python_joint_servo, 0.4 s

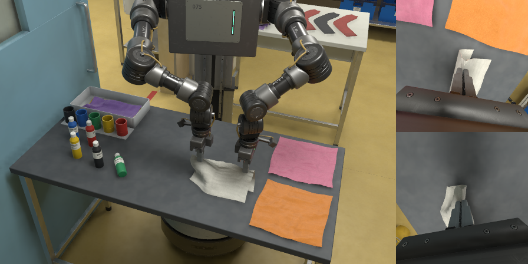R joints 80 0 -109 85 -70 -8 99, 466 -16 88, 0 0 -100, -97 24 0, 2. L joints 87 16 -121 91 -58 -3 61, 511 157 88, 0 0 -100, 97 -24 0, 2. Torso joints 869. Base. Camera 1684 65 1142, -79 -6 -61, -9 100 1
right.servo_j([1.394, 0.006, -1.909, 1.489, -1.217, -0.147, 1.728])
right.gripper.move(0.002)
left.servo_j([1.519, 0.283, -2.117, 1.587, -1.014, -0.061, 1.058])
left.gripper.move(0.002)
torso.move(0.869)
base.move(0.000, 0.000, 0.000)

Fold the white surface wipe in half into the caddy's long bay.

right.servo_j([1.339, -0.010, -1.930, 1.509, -1.200, -0.207, 1.763])
right.gripper.move(0.000)
left.servo_j([1.473, 0.301, -2.140, 1.636, -0.982, -0.131, 1.080])
left.gripper.move(0.005)
torso.move(0.871)
